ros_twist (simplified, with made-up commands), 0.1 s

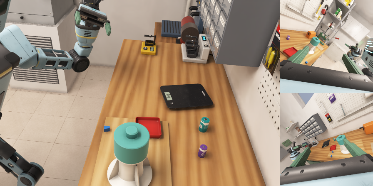R 390 -143 384, 70 72 -7, 66 -68 -32, 110. L 398 376 344, 56 -82 -7, -74 -54 41, 110. Base. Camera 868 -404 729, -26 75 -61, 93 36 5

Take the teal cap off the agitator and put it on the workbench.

right_twist: {linear: {x: 0.000, y: 0.000, z: 0.000}, angular: {x: 0.00, y: 0.00, z: 0.00}}
right_gripper: {position: 0.110}
left_twist: {linear: {x: 0.000, y: 0.000, z: 0.000}, angular: {x: 0.00, y: 0.00, z: 0.00}}
left_gripper: {position: 0.110}
cmd_vel: {linear: {x: 0.060, y: -0.111}, angular: {z: 0.16}}
